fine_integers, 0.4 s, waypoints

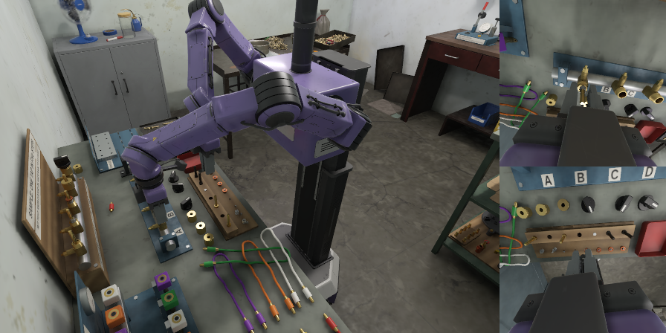R 393 26 983, 0 1 -100, 13 -99 -1, 11. L 573 102 938, -1 -1 -100, 1 -100 1, 22. Base. Camera 629 733 1548, -38 -70 -61, -88 48 -1
39327,2614,98306,-31290,-1966,-42,1101,57295,10244,93781,31359,92,-108,2211,0,0,0

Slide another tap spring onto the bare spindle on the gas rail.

50560,-7227,101730,-31368,-837,-47,35,56423,10653,98258,31359,88,-114,2200,0,0,0
